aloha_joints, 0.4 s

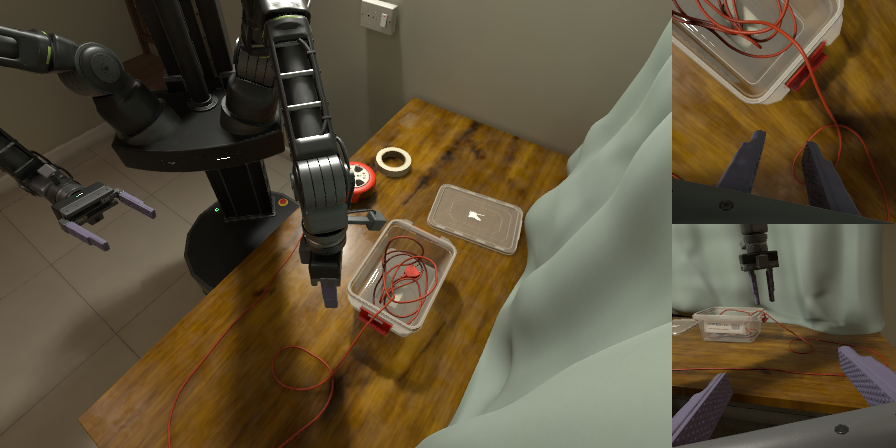R joints 28 33 -15 141 87 75 -19, 410 -127 158, 57 81 -12, 81 -54 23, 110. L joints -9 38 -23 79 -8 54 73, 629 299 166, 15 3 -99, 97 -21 14, 40. Torso joints 537. Camera 895 267 742, -59 9 -80, 15 99 0
[-0.161, 0.669, -0.402, 1.371, -0.131, 0.936, 1.269, 0.36, 0.481, 0.578, -0.253, 2.464, 1.516, 1.312, -0.339, 1.00, 0.537]

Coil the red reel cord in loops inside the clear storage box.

[-0.208, 0.924, -0.371, 1.127, -0.227, 0.896, 1.146, 0.36, 0.482, 0.579, -0.253, 2.464, 1.515, 1.313, -0.339, 1.00, 0.536]
